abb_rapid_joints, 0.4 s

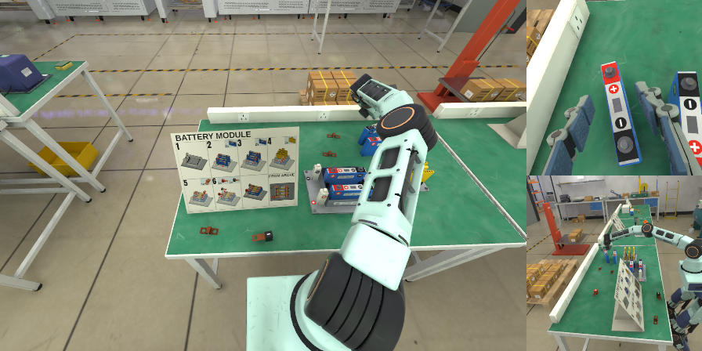R joints 37 75 45 44 87 -59 83, 743 -432 927, 27 -66 -70, -92 -38 0, 57. Torso joints 358. Base. Camera -5 132 1488, 62 -3 -78, -4 -100 0
MoveAbsJ [36.7,75.0,45.3,44.4,86.6,-58.5,82.8], vmax, fine, tool0;
g_MoveTo 56.6;
Set_torso [357.9];
Set_base [0.0,0.0,0.0];

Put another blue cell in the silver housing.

MoveAbsJ [35.9,77.6,44.7,42.0,86.0,-57.2,83.0], vmax, fine, tool0;
Set_base [0.0,-0.2,0.0];
